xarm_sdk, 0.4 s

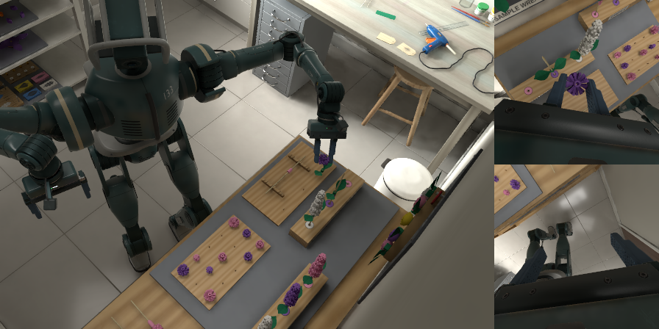R 313 -314 385, 0 0 -100, 0 -100 0, 110. L 456 418 274, 47 -26 -84, -47 -88 0, 33. Base. Camera 980 -279 1369, -46 35 -82, 51 85 8
right.set_servo_cartesian([312.6, -313.7, 385.3, -180.0, 0.0, 0.0])
right.set_gripper_position(850)
left.set_servo_cartesian([455.8, 418.0, 273.7, 179.8, -32.6, -28.0])
left.set_gripper_position(256)
base.move(0.0, 0.0, 0.0)

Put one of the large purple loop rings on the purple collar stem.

right.set_servo_cartesian([312.8, -313.9, 385.2, -180.0, 0.0, 0.0])
left.set_servo_cartesian([464.3, 445.3, 281.8, 180.1, -32.5, -28.0])
left.set_gripper_position(232)
base.move(-0.2, 0.0, 0.0)
